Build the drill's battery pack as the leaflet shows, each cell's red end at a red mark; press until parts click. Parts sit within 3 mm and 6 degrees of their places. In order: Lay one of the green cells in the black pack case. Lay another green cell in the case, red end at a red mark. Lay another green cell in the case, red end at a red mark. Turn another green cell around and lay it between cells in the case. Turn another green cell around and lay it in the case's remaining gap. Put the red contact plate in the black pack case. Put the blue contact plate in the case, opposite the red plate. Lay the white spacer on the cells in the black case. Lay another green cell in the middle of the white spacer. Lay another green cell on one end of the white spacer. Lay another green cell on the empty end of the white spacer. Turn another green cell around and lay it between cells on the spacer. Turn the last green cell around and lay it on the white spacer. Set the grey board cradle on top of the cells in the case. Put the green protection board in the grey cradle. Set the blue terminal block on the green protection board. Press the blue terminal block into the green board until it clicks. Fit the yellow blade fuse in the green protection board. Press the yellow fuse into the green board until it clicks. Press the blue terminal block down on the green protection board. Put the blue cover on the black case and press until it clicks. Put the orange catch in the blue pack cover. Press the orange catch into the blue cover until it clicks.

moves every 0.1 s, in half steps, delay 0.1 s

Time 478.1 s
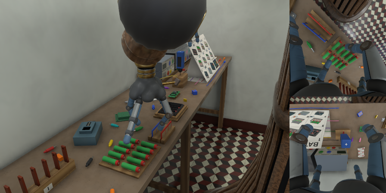C523 R556560607500600500404500471196t500390679i609500679m500609679r391500679e656475580 L499602426500600500588500452070t500545679i645500659m500455679r355500658e507503325

hold
hold
L503524497
L503550500500498500500
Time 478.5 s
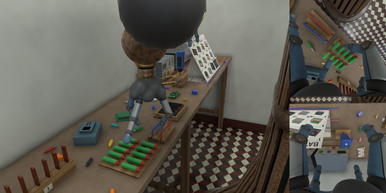C523 R556560607500600500404500471196t500390679i609500679m500609679r391500679e656475580 L499602426499600500588501452070t500545679i645500659m500455679r355500658e507503325

L503552500
L503540500
L504522498
hold
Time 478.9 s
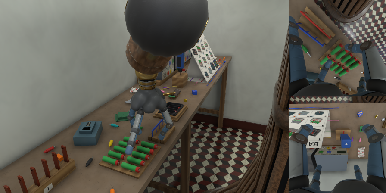C523 R556560607500600500404500471196t500390679i609500679m500609679r391500679e656475581 L500613426500600500588500453070t500545679i645500659m500455679r355500658e509506328

hold
hold
L500500497
Ri506500498r494500498
Ri516500493r484500493
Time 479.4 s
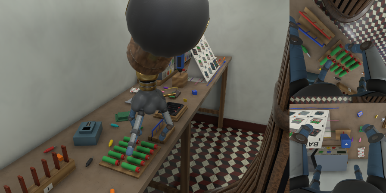C523 R556560607500600500404500471196t500390679i609500679m500609679r391500679e656475580 L500613426500600500588500453070t500545679i645500659m500455679r355500658e509506328

Ri524500488r476500488
Ri529500482r471500482
Ri519500487r481500487
Ri513500489r487500489
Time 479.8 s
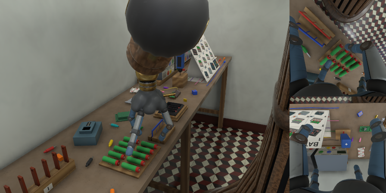C523 R556560607500600500404500471196t500390679i633500668m500609679r367500668e656475580 L500613426500600500588500453070t500545679i645500659m500455679r355500658e509506328

Ri506500495r494500495
hold
Rt500503500m500497500 L501502498
Rt500508500m500492500 L501510498
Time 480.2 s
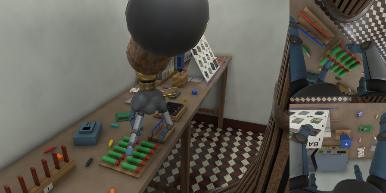C523 R556560607500600500404500471196t500390679i646500658m500609679r354500658e656475580 L500613426500600500588500453070t500545679i645500659m500455679r355500658e509506328

Rt500512500m500488500 L500520497501498498500
Rt500511500m500489500 L498528499
Rt500508500m500489500 L498532499
Rt500505500m500489500 L503528497
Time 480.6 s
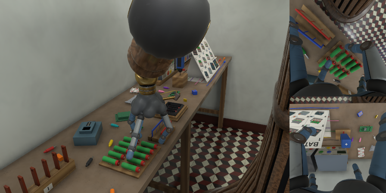C523 R556560607500600500404500471176t500402679i646500658m500598679r354500658e656475580 L500617426500600500589500454070t500545679i645500659m500455679r355500658e510507330

Rt500505500m500489500 L507518495
Rt500506500m500489500 L505510494
Rt500507500m500489500 L504506495
Rt500508500m500489500 L503504497
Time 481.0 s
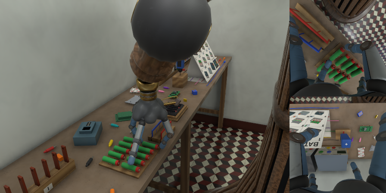C523 R556560607500600500404500471156t500410679i646500658m500585679r354500658e656475580 L500622426500600500589500454070t500545679i645500659m500455679r355500658e510509331

Rt500508500m500489500
Rt500508500m500496500
Rt500508500m500495500 Lt500496500m500505500
Rt500508500
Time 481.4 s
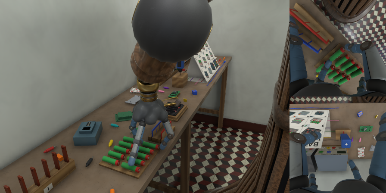C523 R556560607500600500404500471136t500418679i646500658m500573679r354500658e656475580 L500622425500600500589500454070t500545679i645500659m500455679r355500658e511509331

Rt500502500m500500499 Lt500496500m500505500
Ri498500501m500494499r502500501 Lt500496500m500506500
Rt500501500i500500499m500499500r500500499 Lt500499500m500502499
Rt500504499i501500499r499500499 Lt500497498i499500500m500507497r501500500
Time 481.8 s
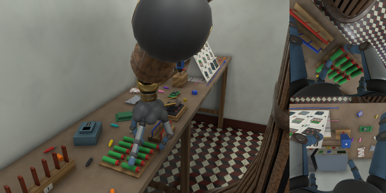C523 R556560607500600500404500471126t500425679i645500658m500571679r355500658e656475580 L500622425500600500589500454062t500541679i645500659m500459679r355500658e511509331

Rt500504500 Lt500494497i495500504m500511495r505500504
Rt500501500i501500500m500498500r499500500 Lt500492497i492500507m500512496r508500507
Rt500502500m500501500 Li492500506r508500506
Li494500504r506500504
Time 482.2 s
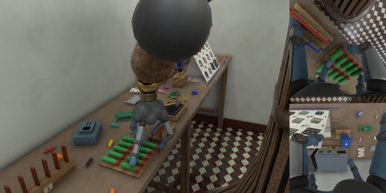C523 R556560607500600500404500471121t500428679i647500657m500569679r353500657e656475580 L500622425500600500589500454060t500541678i637500666m500461678r363500666e511509331

Li495500504r505500504
Li493500504r507500504
Li493500504r507500505
L501492498
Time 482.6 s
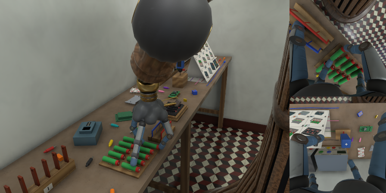C523 R556560607500600500404500471121t500430679i646500657m500570679r354500657e656475580 L500622425500600500589500454060t500540678i631500670m500461679r368500669e511509331

L501480498i494500503r505500503
L504464508i494500503r499500499
L510446526
L519444552i495500502m500510496r501500500
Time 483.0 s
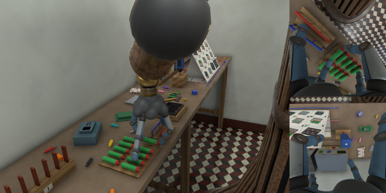C523 R556560607500600500404500471121t500430679i646500658m500570679r354500658e656475580 L501618426500600500589500454060t500540678i622500674m500461679r375500673e510508330

L527460574
L533476589i496500502r505500503
L534486593r505500503
L536492595e525548586
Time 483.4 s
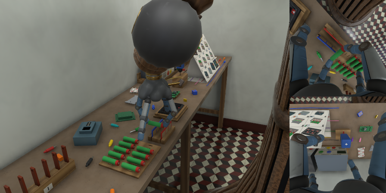C523 R556560607500600500404500471121t500430679i646500658m500570679r354500658e656475580 L507608444500600500589500454060t500540678i617500677m500461678r376500674e510513340

L534494593e534546588
L534496593
L534498593
L534500593
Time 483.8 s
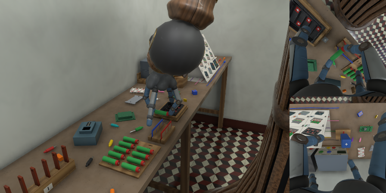C523 R556560607500600500404500471121t500430679i646500658m500570679r354500658e656475581 L514608466501600500589499454060t500540678i616500677m500461678r379500676e516523360

L532502594
L529504578
L521504553
L513502537e542512540
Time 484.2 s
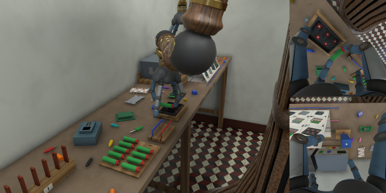C523 R556560608500600500404500471121t500430679i646500658m500570679r354500658e656475580 L521608485501600499589498454060t500540678i616500677m500461678r379500676e528530380

L512502533e553512539
L512504533e546510538
L511508530e513502534
L510510529e479494529
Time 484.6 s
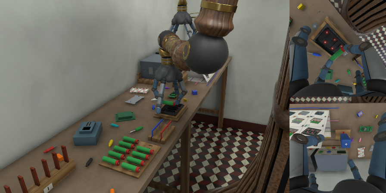C523 R556560607500600500404500471121t500430679i646500658m500570679r354500658e656475581 L524610492501600500589499454060t500540678i616500677m500461678r379500676e538533389

L510510529e460488529
L508510525e464488525
L506510515
L503508505
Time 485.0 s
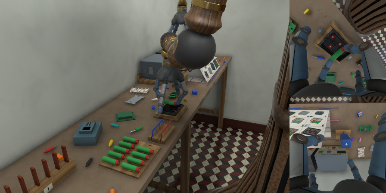C523 R556560607500600500404500471121t500430679i646500658m500570679r354500658e655475581 L526612499500600500589500454060t500540678i616500677m500461678r379500676e532531395

L503502500
hold
hold
hold
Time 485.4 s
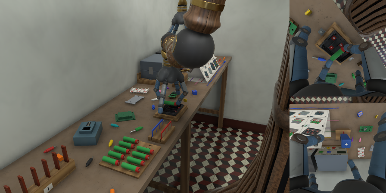C523 R556560607500600500404500471121t500430679i646500658m500570679r354500658e656475580 L526613500500600500589500454060t500540678i616500677m500461678r379500676e531530396

hold
hold
L501498496
hold
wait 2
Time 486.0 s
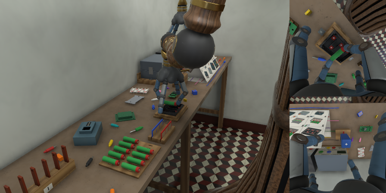C523 R556560607500600500404500471121t500430679i646500658m500570679r354500658e656475580 L526613499500600500589500454060t500540678i616500677m500461678r379500676e531530395

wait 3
L501498496
L501500496
L503506497
L504512498
L504516498
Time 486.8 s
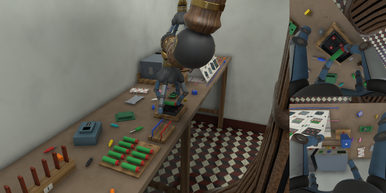C523 R556560607500600500404500471121t500430679i646500658m500570679r354500658e656475580 L526614499500600500589500454060t500540678i616500677m500461678r379500676e532530395

L504516498
L503512497
L501508496t500494498m500507498
Lt500498499m500502499
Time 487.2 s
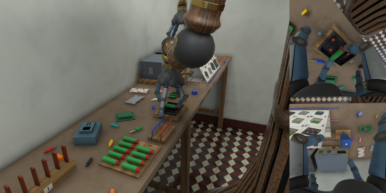C523 R556560607500600500404500471121t500430679i646500658m500570679r354500658e656475580 L527618500500600500589500454060t500540678i616500677m500461678r379500676e532530396

Lt500501500m500499500
Lt500502500m500499500
Lt500502500m500498500
Lt500502500m500497500
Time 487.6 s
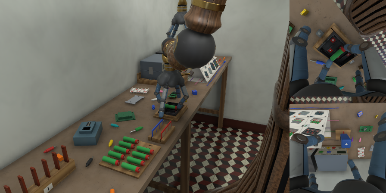C523 R556560607500600500404500471121t500430679i646500658m500570679r354500658e656475580 L527618499500600500589500454063t500542679i616500677m500460679r379500676e532531396

Lt500501500
hold
hold
Li509500496m500498500r493500496
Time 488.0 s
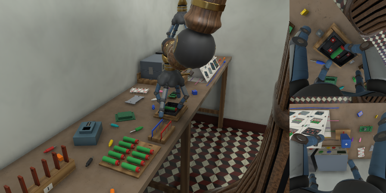C523 R556560607500600500404500471121t500430679i646500658m500570679r354500658e656475580 L527618499500600500589500454067t500544679i616500677m500457678r379500676e532531396

Lt500501500i517500491r486500491
Li518500489r486500491
Li515500490r486500490
L501494496i513500490r487500490
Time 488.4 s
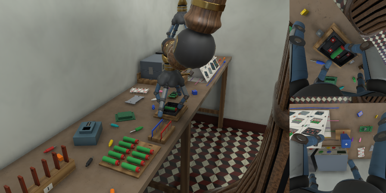C523 R556560607500600500404500471121t500430679i646500658m500570679r354500658e656475580 L527618499500600500589500454069t500544679i632500669m500456678r367500668e532531396

L499478492i511500491r490500492
L496464483i508500493r493500494
L493470474i505500496
L488482467499500502500
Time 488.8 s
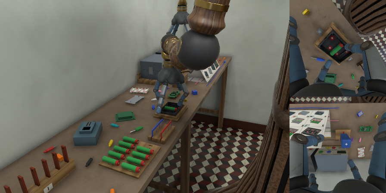C523 R556560607500600500404500471121t500430679i646500658m500570679r354500658e656475580 L526613498500600501589500454069t500544679i644500659m500456678r355500659e534531394

L488486464e509504476
L488486464e485498472
L487488463e463494469
L483488455e441486459
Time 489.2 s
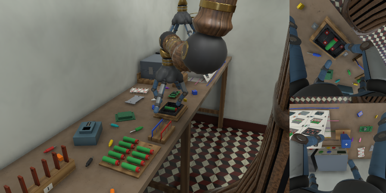C523 R556560607500600500404500471121t500430679i646500658m500570679r354500658e656475580 L523610491500600500589501454069t500544679i646500658m500456678r354500658e537532388

L477488437e434480442
L471490422
L467492411
L465494404
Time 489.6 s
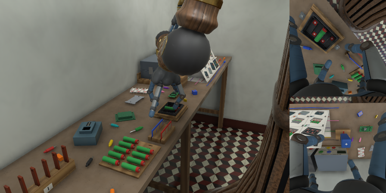C523 R556560607500600500404500471121t500430679i646500658m500570679r354500658e656475581 L519608479499600500589501454069t500544679i646500658m500456678r354500658e523528374

L464496400
L464498400
L462498401
L461500403
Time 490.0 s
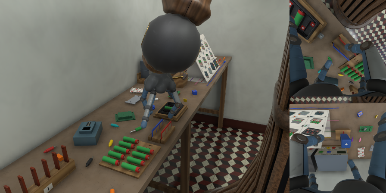C523 R556560607500600500404500471121t500430679i646500658m500570679r354500658e656475580 L511608458499600501589501454069t500544679i646500658m500456678r354500658e513520354

L461502403
L462504401
L466508407e495458428
L468512414e500464438
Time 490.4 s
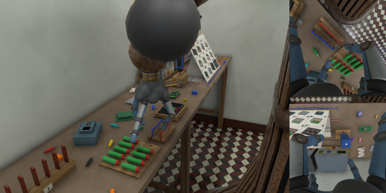C523 R556560607500600500404500471121t500430679i646500658m500570679r354500658e656475580 L502608434499600500589501454069t500544679i646500658m500456678r354500658e508510335

L475514427e501470452
L481516445
L487516466
L493512481
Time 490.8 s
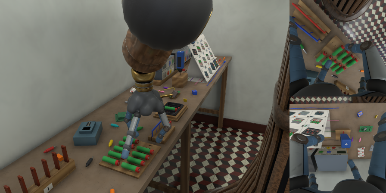C523 R556560607500600500404500471121t500430679i646500658m500570679r354500658e656475580 L496612420500600500589500454069t500544679i646500658m500456678r354500658e508503324

L498506490
hold
L501500498
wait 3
L500500500
hold
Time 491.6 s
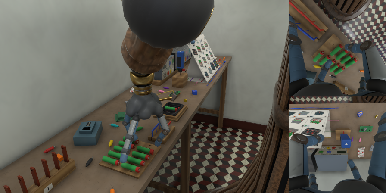C523 R556560607500600500404500471121t500430679i646500658m500570679r354500658e656475580 L496613418500600500589500454069t500544679i646500658m500456678r354500658e509502323

hold
L501498498
hold
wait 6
L501510498
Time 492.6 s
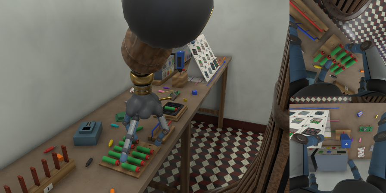C523 R556560607500600500404500471121t500430679i646500658m500570679r354500658e656475580 L496613418500600500589500454069t500544679i646500658m500456678r354500658e509502323

L501522498
L500528500
L500530497
L501526496
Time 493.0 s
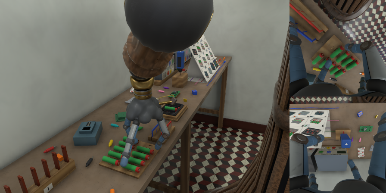C523 R556560607500600500404500471121t500430679i646500658m500570679r354500658e656475580 L496618419500600500589500454069t500544679i646500658m500456678r354500658e509504325

L504520495
L507512495
L507506495
Lm500499501
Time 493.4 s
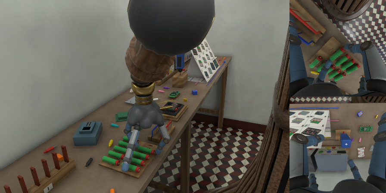C523 R556560607500600500404500471121t500430679i646500658m500570679r354500658e656475580 L496622418500600500589500454069t500544679i646500658m500456678r354500658e510505326

hold
Lt500498500m500502500
Lt500496500m500505500
Lt500496500m500505500
Lt500496500m500505500
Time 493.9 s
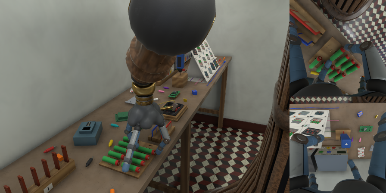C523 R556560607500600500404500471121t500430679i646500658m500570679r354500658e656475580 L497622418500600500589500454068t500544679i646500658m500456679r354500658e510505326

Lt500496500m500501500
Lt500498499m500504498r501500501
Lt500495498i497500503m500509497r505500505
Lt500493497i492500507m500514495r508500506
Li491500507m500512496r508500506
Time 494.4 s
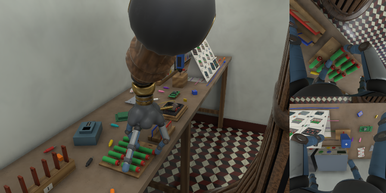C523 R556560607500600500404500471121t500430679i646500658m500570679r354500658e656475580 L497622418500600500589500454061t500540679i646500658m500460679r355500659e510505326

Lt500492497i490500508m500512496r508500506
L501500498i492500506r508500506
Li492500506r508500505
Lr508500505
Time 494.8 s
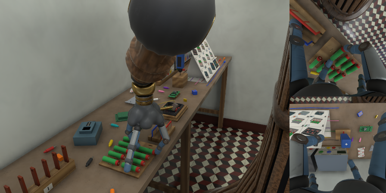C523 R556560607500600500404500471121t500430679i646500658m500570679r354500658e656475580 L497622418500600500589500454060t500540678i635500667m500461679r365500667e510505326

L500498497r508500505
L500486497i499500501r508500505
L503468503r509500505
L511448525
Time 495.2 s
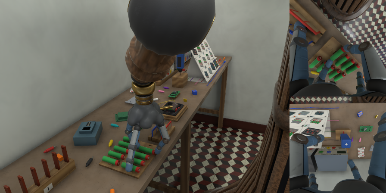C523 R556560607500600500404500471121t500430679i646500658m500570679r354500658e656475580 L496621418500600500589500454060t500540678i629500671m500461679r375500673e510505325

L520438551
L530452580r504500501
L535472599
L538484604
